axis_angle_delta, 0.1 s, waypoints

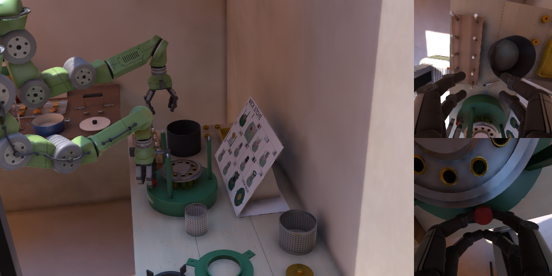R 457 92 79, 0 0 -100, -24 -97 0, 27, tips 19 -20 146, 18 23 146, -18 6 142, -18 -6 142. L 541 391 221, 0 0 -100, 99 13 0, 59, tips 18 37 147, 18 -38 146, -18 -38 146, -18 38 146. Base. Camera 458 -1354 1034, 13 87 -48, 99 -16 -2

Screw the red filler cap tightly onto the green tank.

right position: 0.2 0.6 0.1; rotation: 0.00 0.00 -1.00 19.5; gripper: 1.4; thumb: 0.0 -0.1 0.1; index: 0.0 0.1 0.1; middle: 0.0 0.4 0.2; ring: 0.0 -0.4 0.2
left position: 0.0 0.0 0.0; rotation: 0.27 -0.48 0.84 0.4; gripper: 6.0; thumb: 0.0 0.0 0.0; index: 0.0 -0.1 0.0; middle: 0.0 -0.1 0.0; ring: 0.0 0.1 0.0
base: 0.0 0.0 0.0
